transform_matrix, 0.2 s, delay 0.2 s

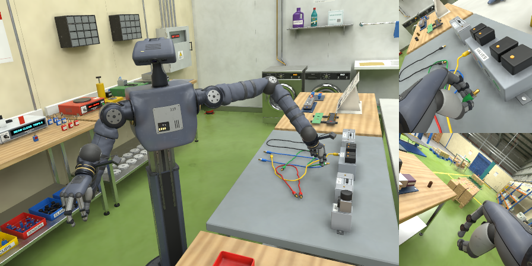R 492 -408 244, 32 -14 -94, 81 -47 35, 19, tips 11 23 124, 20 37 119, 4 78 125, -10 41 60, -22 40 54. L 277 728 65, 16 14 -98, 64 -77 -1, 10, tips 16 -34 124, 23 -60 125, 8 -58 125, -10 -42 56, -22 -42 51. Base. Camera 1407 -352 778, -88 34 -33, 38 92 -8
right matrix: 0.490 0.809 0.325 0.492 0.871 -0.471 -0.141 -0.408 0.039 0.352 -0.935 0.244; gripper: 0.019; thumb: 0.011 0.023 0.124; index: 0.020 0.037 0.119; middle: 0.004 0.078 0.125; ring: -0.010 0.041 0.060; little: -0.022 0.040 0.054
left matrix: 0.755 0.637 0.158 0.277 0.622 -0.771 0.138 0.728 0.210 -0.006 -0.978 0.065; gripper: 0.010; thumb: 0.016 -0.034 0.124; index: 0.023 -0.060 0.125; middle: 0.008 -0.058 0.125; ring: -0.010 -0.042 0.056; little: -0.022 -0.042 0.051
base: 0.000 0.000 0.000

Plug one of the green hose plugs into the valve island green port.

right matrix: 0.491 0.809 0.325 0.492 0.871 -0.471 -0.141 -0.408 0.039 0.352 -0.935 0.244; index: 0.020 0.038 0.119; little: -0.021 0.040 0.054
left matrix: 0.801 0.599 0.000 0.296 0.599 -0.801 -0.003 0.745 -0.002 0.003 -1.000 0.058; gripper: 0.000; thumb: 0.021 -0.061 0.113; index: 0.021 -0.048 0.120; middle: 0.006 -0.045 0.118; ring: -0.011 -0.042 0.056; little: -0.021 -0.041 0.052
